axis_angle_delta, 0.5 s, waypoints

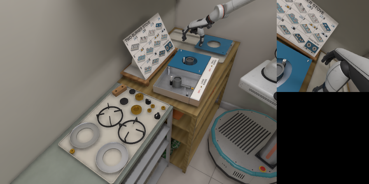R 622 146 127, 9 2 -100, 95 29 9, 107, tips 21 2 177, 34 131 178, 9 131 178, -14 57 94, -30 56 85. Base. Camera -246 1172 942, 61 -36 -71, -58 -81 -8

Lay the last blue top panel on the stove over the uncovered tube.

position: 0.5 -8.3 -0.4; rotation: 0.01 0.00 1.00 30.9; gripper: 10.7; thumb: 0.0 0.0 0.0; index: 0.0 0.0 0.0; middle: 0.0 0.0 0.0; ring: 0.0 0.0 -0.1; little: 0.0 0.0 0.0
